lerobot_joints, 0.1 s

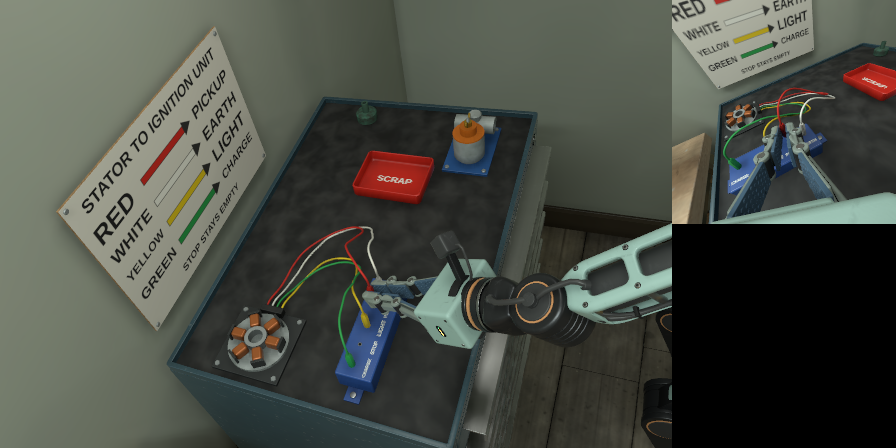R joints -93 56 -50 100 -47 25 117, 545 385 1043, 85 -15 -50, -18 -98 -1, 9. Torso joints 424. Camera 264 782 1742, 43 -53 -74, -88 -43 -20
{"j1.pos": -92.6, "j2.pos": 55.7, "j3.pos": -50.2, "j4.pos": 100.0, "j5.pos": -46.7, "j6.pos": 24.7, "j7.pos": 117.3, "grip.pos": 7, "t1.pos": 424.3}

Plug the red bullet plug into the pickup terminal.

{"j1.pos": -92.4, "j2.pos": 56.0, "j3.pos": -50.2, "j4.pos": 99.8, "j5.pos": -46.7, "j6.pos": 24.6, "j7.pos": 117.4, "grip.pos": 0, "t1.pos": 424.3}
